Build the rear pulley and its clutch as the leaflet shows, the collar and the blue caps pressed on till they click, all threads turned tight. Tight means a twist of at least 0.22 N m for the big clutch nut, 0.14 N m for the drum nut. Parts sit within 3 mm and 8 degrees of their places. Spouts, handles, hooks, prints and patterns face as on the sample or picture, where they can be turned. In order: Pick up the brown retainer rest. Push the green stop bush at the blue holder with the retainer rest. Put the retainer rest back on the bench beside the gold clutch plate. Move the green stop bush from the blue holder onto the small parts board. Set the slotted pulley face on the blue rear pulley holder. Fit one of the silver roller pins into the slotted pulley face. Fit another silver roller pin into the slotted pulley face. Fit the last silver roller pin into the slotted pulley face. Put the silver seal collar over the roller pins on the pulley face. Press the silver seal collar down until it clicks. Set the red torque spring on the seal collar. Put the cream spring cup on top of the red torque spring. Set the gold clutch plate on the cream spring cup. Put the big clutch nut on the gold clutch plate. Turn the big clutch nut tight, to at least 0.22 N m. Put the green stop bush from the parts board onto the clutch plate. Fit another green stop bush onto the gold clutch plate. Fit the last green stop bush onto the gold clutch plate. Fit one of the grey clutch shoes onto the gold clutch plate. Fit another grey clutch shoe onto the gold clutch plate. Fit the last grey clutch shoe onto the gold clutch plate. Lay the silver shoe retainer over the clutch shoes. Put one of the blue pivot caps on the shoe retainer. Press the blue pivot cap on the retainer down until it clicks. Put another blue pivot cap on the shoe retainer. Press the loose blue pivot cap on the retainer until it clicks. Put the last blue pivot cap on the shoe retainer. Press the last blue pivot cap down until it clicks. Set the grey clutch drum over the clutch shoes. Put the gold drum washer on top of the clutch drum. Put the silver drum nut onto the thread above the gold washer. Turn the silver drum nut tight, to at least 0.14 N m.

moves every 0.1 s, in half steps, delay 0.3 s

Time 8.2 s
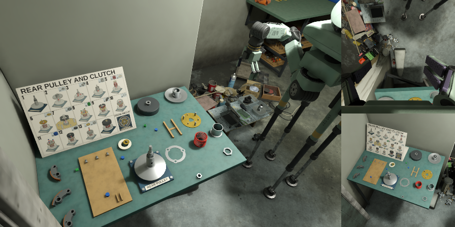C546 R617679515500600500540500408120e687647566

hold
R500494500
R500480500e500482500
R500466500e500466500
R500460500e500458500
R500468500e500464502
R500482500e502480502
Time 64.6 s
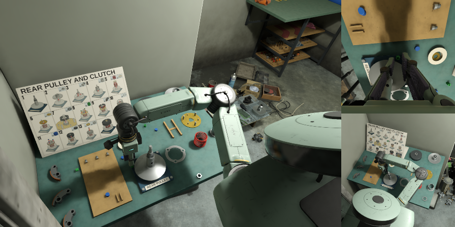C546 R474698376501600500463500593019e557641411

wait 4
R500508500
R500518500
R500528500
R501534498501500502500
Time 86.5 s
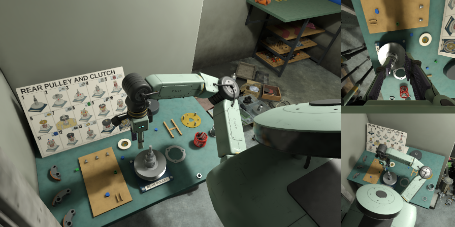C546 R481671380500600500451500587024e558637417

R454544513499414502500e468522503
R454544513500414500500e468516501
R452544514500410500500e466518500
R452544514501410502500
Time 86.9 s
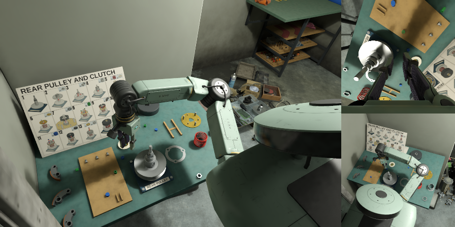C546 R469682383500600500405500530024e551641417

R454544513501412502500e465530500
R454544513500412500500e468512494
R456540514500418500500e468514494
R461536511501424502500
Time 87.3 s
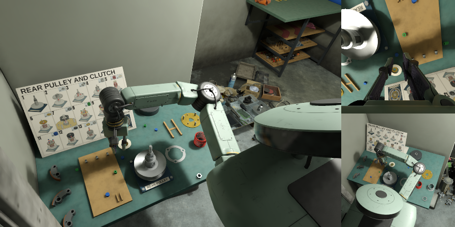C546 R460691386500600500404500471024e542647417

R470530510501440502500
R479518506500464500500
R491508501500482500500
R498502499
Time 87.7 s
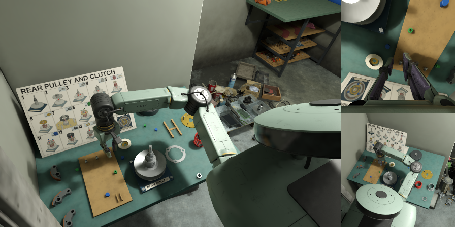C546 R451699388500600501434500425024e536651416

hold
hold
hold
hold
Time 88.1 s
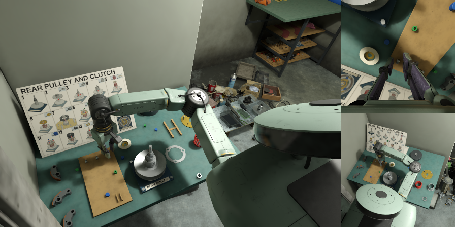C546 R450700389500600501440500420024e535652416

hold
R500506500
R498514499
R498524499
R498528499
R500526500
R500518500
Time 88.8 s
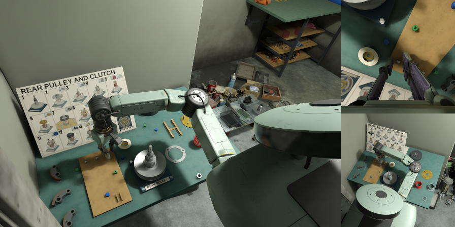C546 R450703389500600501440500420024e535653416

R500508500
hold
R500502500
hold
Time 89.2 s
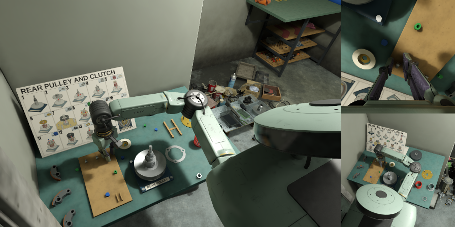C546 R450707389500600501440500420024e535655417

R500500500
hold
R500498500498500499488
R500500500
hold
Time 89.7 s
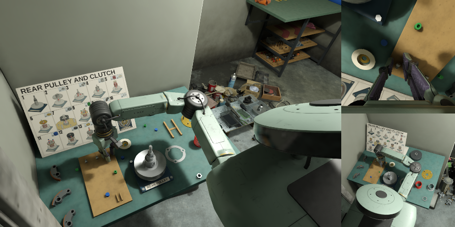C546 R450707389500600501440500420024e535656417

hold
R500500500500500500497
hold
hold
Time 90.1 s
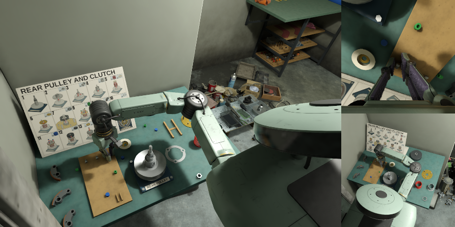C546 R450707389500600500440500420012e535656417

hold
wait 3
R502490499
R507480496
R524462491502496501500
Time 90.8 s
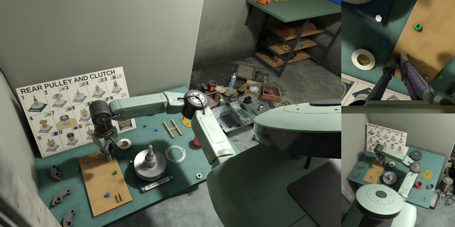C546 R450707389500600500440500420010e535656417

R541444483500492500500
R558432476500490500500
R567426472500490500500
R571426472500490500500e557440497
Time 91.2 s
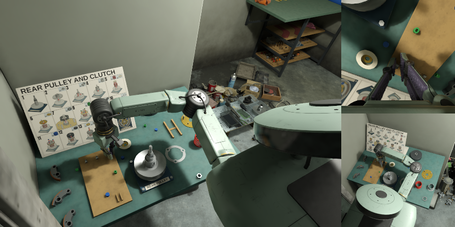C546 R453701387500600500442500419010e538652417

R572426470498488499500e559432491
R573426468499488498500e552452493
R572428470499488498500
R572432470499488498500
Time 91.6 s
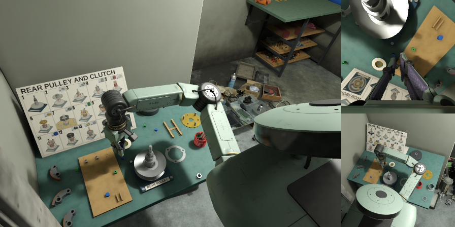C546 R468684381499600501448500414010e551640417

R577440467499488498500
R580468466499486498500
R576500469499486498500
R562538475498490499500
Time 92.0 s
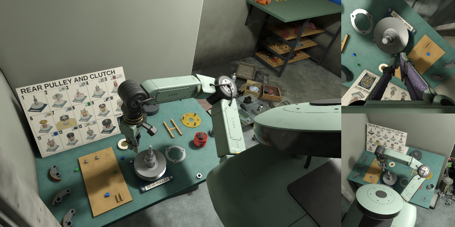C546 R484669374499600501456500410010e561634416

R546570481498494499500e536538511
R529586488499496498500e526542512
R514584494e513542512
R507570498498498499500e508536509
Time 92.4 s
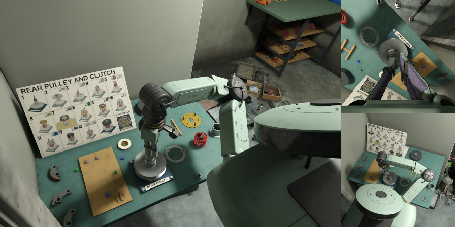C546 R499672368499600500464500407010e571640418

R502548501
R499526504
R499512504
hold
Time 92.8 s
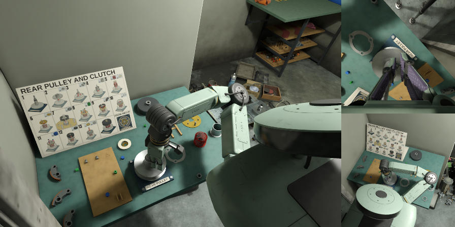C546 R502689367500600500466500406010e573648420

hold
hold
hold
hold
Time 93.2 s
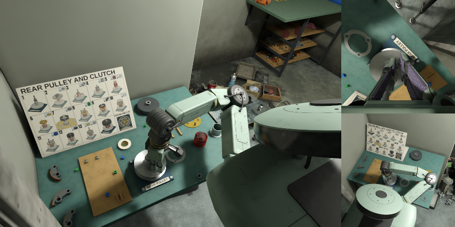C546 R502692367500600500466500406010e573649420

hold
R499500502
R496500505
R496500507e503492497
R495500509e507478492
R495500509502500499500e508476494
R495500509e506478494
R496500507e505490497
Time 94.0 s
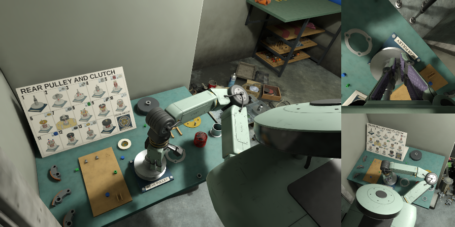C546 R501692368500600500466500406010e574647419

R496500507e504496499
hold
hold
hold
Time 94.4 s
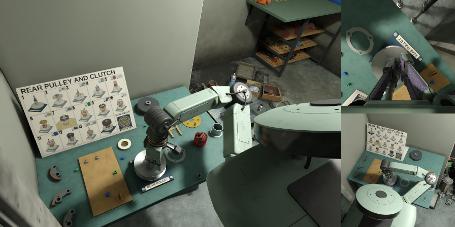C546 R500692370501600500466501406010e575644418

R499500504502500501495
R499500504502502501495
R499500504500502500495
hold
hold
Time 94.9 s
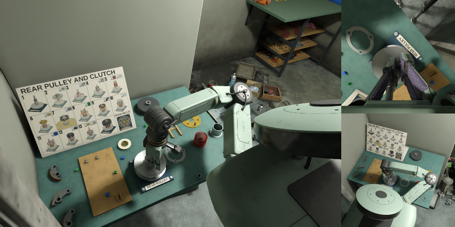C546 R500692370501600500467501406010e575644418

hold
R497500503
hold
R495500503
hold
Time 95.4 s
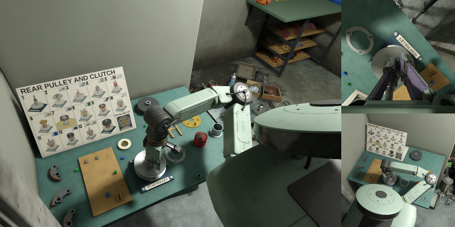C546 R500692370501600500467500406009e575644418

R496500501
hold
R494502500501500502500
hold
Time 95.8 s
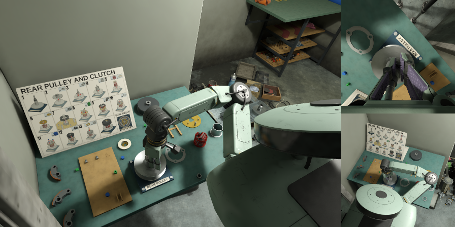C546 R500692370501600500466500406009e574643418

R492500500
hold
hold
hold
hold
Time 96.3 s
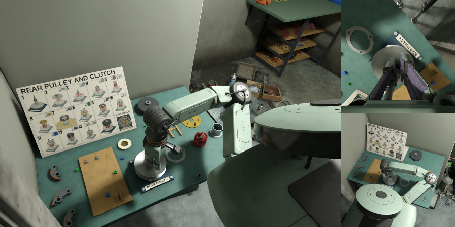C546 R500692370501600500466501406009e574643418

R490500499
R488500498
hold
R488500498
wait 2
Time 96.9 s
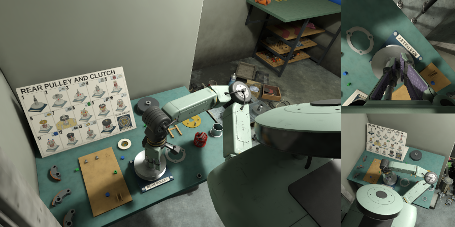C546 R500692369502600500466501406009e573643418

hold
hold
R499500502
R505500497
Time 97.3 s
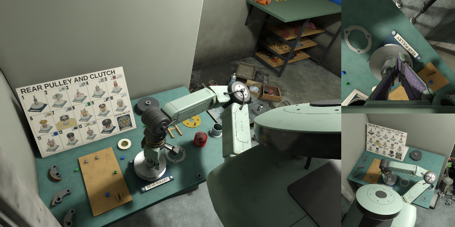C546 R499692368501600500467500406000e573643418

R514500496502498501500
R518500495500492500540
R518502503500484500540
R517504512500476500540
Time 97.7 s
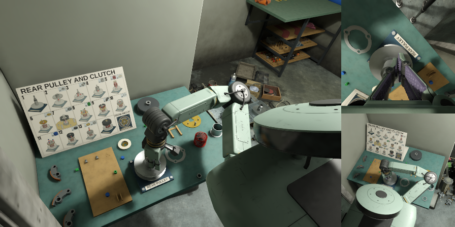C546 R500692368501600501467501406000e574643418

R518502516500470500540
R516502517500470500540
R513502521500472500539e525504495
R508500523500472500500e530486490
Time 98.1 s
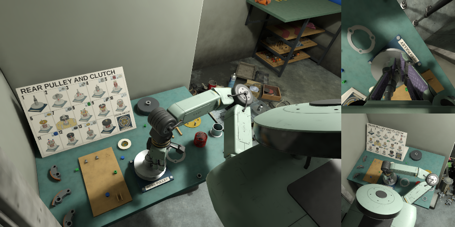C546 R504692370500600500483500401020e578648419

R504500522500472500500e518496495
R501500523500472500500
R502500521500476500500
R501500517500482500500
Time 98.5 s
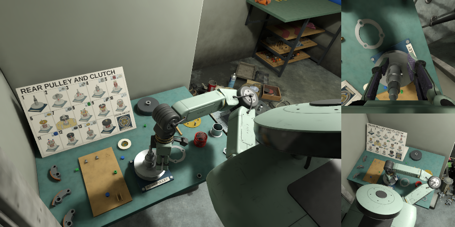C546 R506692375500600500506500400055e583649418

R501500509501490498500
hold
hold
hold
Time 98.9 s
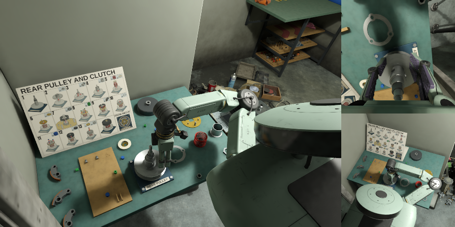C546 R506692378500600500520500402059e584652419

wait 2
R490500497
R481500494
R471500493
R464500493499500502500
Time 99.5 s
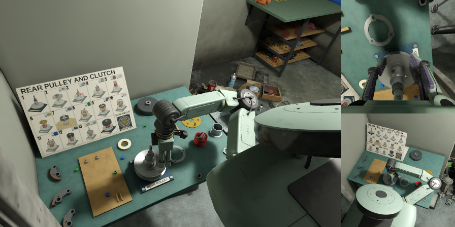C546 R506692378501600500520500402059e583652419

R461500492
R462500493
R469500493
R475500494
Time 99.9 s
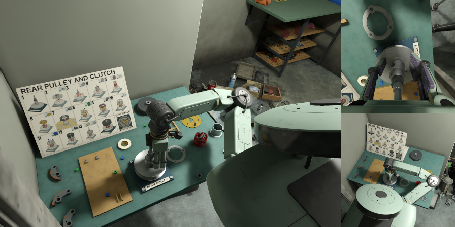C546 R499692377500600500520500402059e575650420

R486500498
hold
hold
R500500500502500501480
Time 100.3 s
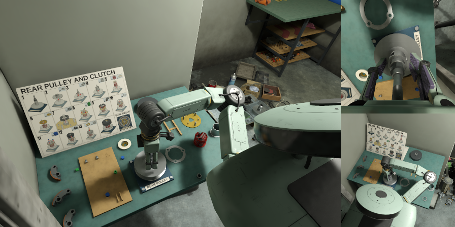C546 R493692375500600500520500402059e569649420

hold
hold
hold
hold
